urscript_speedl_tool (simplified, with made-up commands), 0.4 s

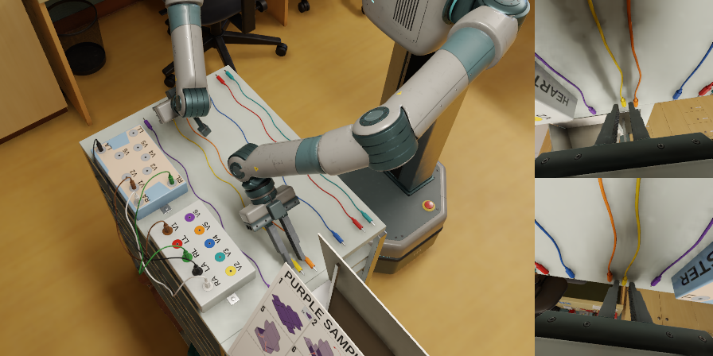R -287 1214 1064, -42 71 57, -80 0 -60, 22. L 63 1212 588, 42 71 -57, 81 0 59, 22. Base. Camera 1241, 0 83 56, 100 0 0

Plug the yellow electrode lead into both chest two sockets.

right: speedl(in_tool([0.012, 0.000, 0.012, 0.00, 0.00, 0.00]), a=5)
right: rq_move(212)
left: speedl(in_tool([0.011, 0.000, 0.014, 0.00, 0.00, 0.00]), a=5)
left: rq_move(212)
set_base([0.000, 0.000, 0.000])
